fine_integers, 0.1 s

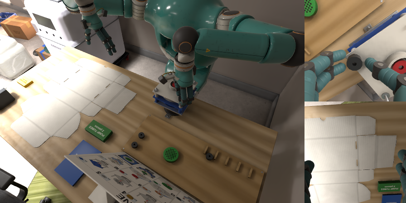R 438 -220 957, 0 0 -100, 0 100 0, 126, tips 0 -75 146, 12 74 147, -12 74 147. L 471 204 891, 0 0 -100, -63 -77 0, 29, tips 0 24 145, 12 -22 147, -12 -22 146. Base. Camera 882 392 1406, -51 -40 -77, -55 83 -7
43849,-22036,95725,54,31393,54,12610,0,-7490,14558,1151,7364,14674,-1151,7364,14674,47064,20422,89083,-29561,10542,32,2901,0,2365,14499,1151,-2244,14669,-1152,-2247,14645,0,0,0

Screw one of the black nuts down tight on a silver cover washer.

43856,-22025,95731,54,31391,58,12610,0,-7487,14559,1151,7360,14675,-1152,7360,14675,47107,20332,89083,-31225,3214,43,2420,0,2065,14499,1151,-1844,14669,-1151,-1847,14644,0,4,0
